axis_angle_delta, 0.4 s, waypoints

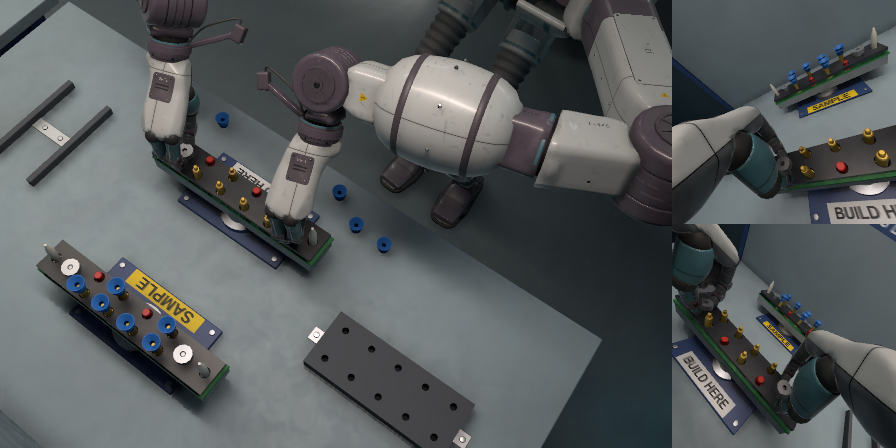R 753 -143 102, -1 0 -100, 93 36 -1, 8, tips 20 39 152, 25 79 154, 9 54 85. L 741 86 102, 0 2 -100, -93 -36 -1, 7, tips 21 -39 152, 24 -79 154, 9 -54 87. Base. Camera 1088 428 1058, -36 -27 -89, -63 78 2

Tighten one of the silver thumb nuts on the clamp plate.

right position: -0.1 0.2 0.0; rotation: -0.02 -0.01 -1.00 42.6; gripper: 0.0; thumb: 0.4 1.9 -0.6; index: 0.2 -1.9 -0.6; middle: 0.0 0.0 -0.5
left position: 0.0 0.1 0.0; rotation: 0.00 0.00 -1.00 42.6; gripper: 0.0; thumb: 0.3 -2.1 -0.7; index: 0.3 2.1 -0.7; middle: 0.0 0.0 -0.5
base: 0.0 0.0 0.0
